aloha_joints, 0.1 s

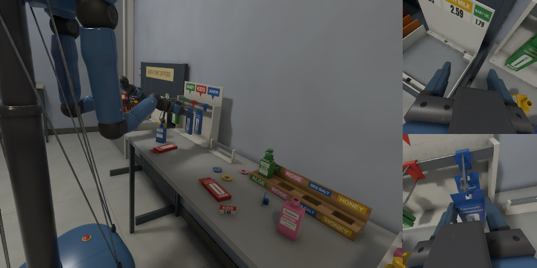R joints -31 2 106 -47 -54 47, 602 -58 193, 93 -13 -34, -13 -99 0, 55. L joints 15 -6 127 0 -66 0, 539 339 200, 79 21 -57, 26 -97 0, 74. Torso joints 718. Base. Camera -146 -933 421, 68 68 -28, 73 -68 10
[0.261, -0.100, 2.211, -0.003, -1.151, 0.001, 0.79, -0.537, 0.042, 1.856, -0.815, -0.940, 0.816, 0.59, 0.718, 0.000, 0.000, 0.000]

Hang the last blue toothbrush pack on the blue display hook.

[0.261, -0.101, 2.212, -0.003, -1.151, 0.001, 0.79, -0.507, 0.079, 1.805, -0.797, -0.909, 0.804, 0.55, 0.718, 0.000, 0.000, 0.000]
